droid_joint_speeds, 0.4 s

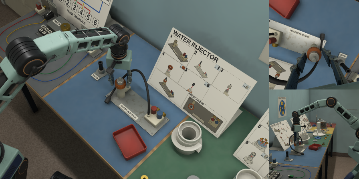R joints 38 45 10 71 -7 65 -41, 543 -322 109, 0 1 -100, -22 97 1, 59. Torso joints 279. Base. Camera -175 -672 1149, 55 21 -81, 37 -93 0

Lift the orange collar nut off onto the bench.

[-0.28, 0.00, -0.47, -0.02, 0.34, 0.00, 1.91, 0.57, 0.000, 0.000, 0.000, 0.000]
